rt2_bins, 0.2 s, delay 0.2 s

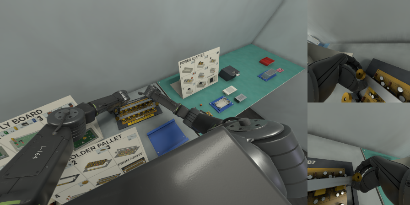R 577 -225 846, 0 0 -100, 77 -64 0, 19, tips 12 23 104, 20 54 105, 5 55 105, -9 35 47, -18 35 43. L 572 77 846, 0 0 -100, -39 -92 0, 34, tips 13 -16 105, 20 -62 105, 5 -62 105, -8 -34 56, -18 -33 50. Base. Camera 120 -29 1498, 52 -23 -83, -40 -92 0

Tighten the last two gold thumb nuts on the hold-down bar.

0 128 128 128 128 128 131 186 127 124 129 128 129 128 128 131 128 129 128 128 128 128 128 129 128 128 128 128 127 183 128 128 127 128 125 128 128 125 128 128 128 127 128 128 128 128 128 128
